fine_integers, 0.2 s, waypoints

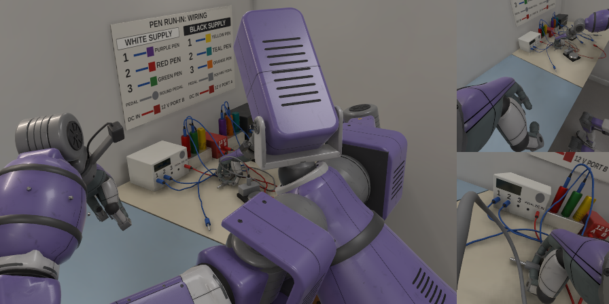R 575 -354 795, 3 27 -96, 99 -12 0, 0, tips 17 35 105, 19 57 107, 7 44 64, -10 41 57. L 328 232 1052, -39 -19 -90, -82 52 25, 15, tips 17 -26 107, 17 -68 108, 6 -44 74, -10 -40 66. Base. Camera -209 622 1456, 57 -72 -40, -80 -60 -5
57461,-35441,79474,-22053,-19531,-3063,12,1730,3498,10500,1885,5664,10688,664,4357,6405,-969,4140,5691,32832,23204,105203,13468,-23320,-467,1537,1712,-2563,10660,1705,-6831,10770,640,-4369,7397,-983,-4013,6586,0,0,0

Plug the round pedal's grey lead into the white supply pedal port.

57417,-35507,79267,-22055,-19512,-3028,0,2010,5328,9365,2264,3823,9465,662,4403,6342,-1069,4229,5625,32851,23180,105208,13469,-23320,-470,1521,1723,-2547,10685,1733,-6784,10805,641,-4369,7407,-983,-3996,6612,5,-23,-2
